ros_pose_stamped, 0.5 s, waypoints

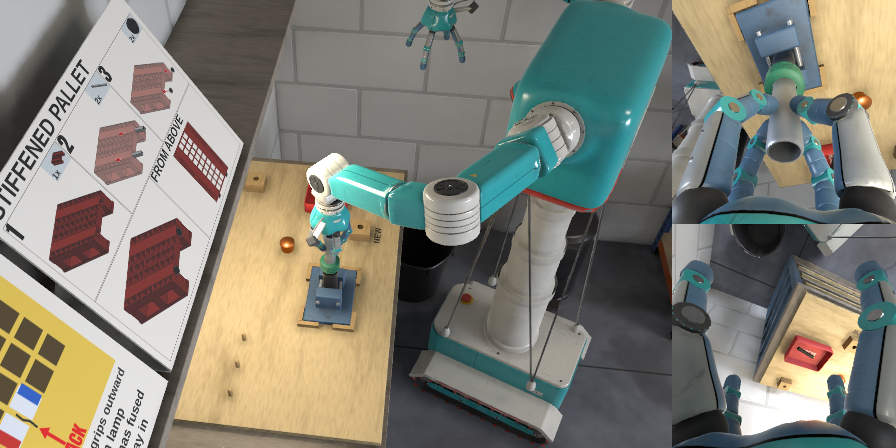R 390 -48 360, 0 0 -100, 0 100 0, 126, tips 0 -73 123, 72 0 123, 0 72 123, -72 0 123. L 370 527 209, 1 -1 -100, 64 77 0, 18, tips 0 16 122, 15 0 123, 0 -15 123, -16 0 122. Base. Camera -129 1389 1388, 33 -58 -74, -87 -49 0
right_pose: {position: {x: 0.3903, y: -0.0475, z: 0.3602}, orientation: {x: 0.000, y: -1.000, z: 0.000, w: 0.001}}
right_gripper: {position: 0.1261}
right_thumb: {thumb_x: 0.0000, thumb_y: -0.0726, thumb_z: 0.1232}
right_index: {index_x: 0.0724, index_y: 0.0000, index_z: 0.1233}
right_middle: {middle_x: 0.0000, middle_y: 0.0724, middle_z: 0.1233}
right_ring: {ring_x: -0.0724, ring_y: 0.0000, ring_z: 0.1233}
left_pose: {position: {x: 0.3699, y: 0.5270, z: 0.2094}, orientation: {x: 0.339, y: 0.941, z: -0.002, w: 0.003}}
left_gripper: {position: 0.0177}
left_thumb: {thumb_x: 0.0000, thumb_y: 0.0157, thumb_z: 0.1221}
left_index: {index_x: 0.0150, index_y: 0.0000, index_z: 0.1226}
left_middle: {middle_x: 0.0000, middle_y: -0.0155, middle_z: 0.1229}
left_ring: {ring_x: -0.0161, ring_y: 0.0000, ring_z: 0.1223}
base: {forward: 0.0000, left: 0.0000, turn_left: 0.000}

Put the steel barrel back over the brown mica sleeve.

right_pose: {position: {x: 0.3906, y: -0.0475, z: 0.3600}, orientation: {x: 0.000, y: -1.000, z: 0.000, w: 0.000}}
right_ring: {ring_x: -0.0723, ring_y: 0.0000, ring_z: 0.1233}
left_pose: {position: {x: 0.3694, y: 0.5267, z: 0.2076}, orientation: {x: 0.339, y: 0.941, z: -0.003, w: 0.003}}
left_gripper: {position: 0.0228}
left_thumb: {thumb_x: 0.0000, thumb_y: 0.0188, thumb_z: 0.1227}
left_index: {index_x: 0.0179, index_y: 0.0000, index_z: 0.1231}
left_middle: {middle_x: 0.0000, middle_y: -0.0190, middle_z: 0.1232}
left_ring: {ring_x: -0.0188, ring_y: 0.0000, ring_z: 0.1228}
base: {forward: 0.0001, left: 0.0001, turn_left: 0.000}
